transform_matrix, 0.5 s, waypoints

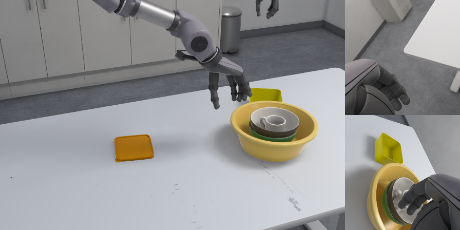R 259 -408 191, 18 -23 -96, 63 78 -7, 69, tips 15 4 124, 24 89 126, 5 89 126, -15 89 121, -37 89 109. L 380 359 210, -17 -1 -98, -98 0 17, 26, tips 15 -27 124, 22 -67 125, 5 -68 125, -13 -67 122, -32 -68 110. Base. Camera 275 -1560 801, -13 86 -50, 99 15 0
right matrix: -0.760 0.625 0.178 0.259 0.585 0.777 -0.232 -0.408 -0.284 -0.072 -0.956 0.191; gripper: 0.069; thumb: 0.015 0.004 0.124; index: 0.024 0.089 0.126; middle: 0.005 0.089 0.126; ring: -0.015 0.089 0.121; little: -0.037 0.089 0.109
left matrix: 0.004 -0.985 -0.174 0.380 -1.000 -0.003 -0.006 0.359 0.005 0.174 -0.985 0.210; gripper: 0.026; thumb: 0.015 -0.027 0.124; index: 0.022 -0.067 0.125; middle: 0.005 -0.068 0.125; ring: -0.013 -0.067 0.122; little: -0.032 -0.068 0.110
base: 0.000 0.000 0.000

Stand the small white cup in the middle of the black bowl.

done
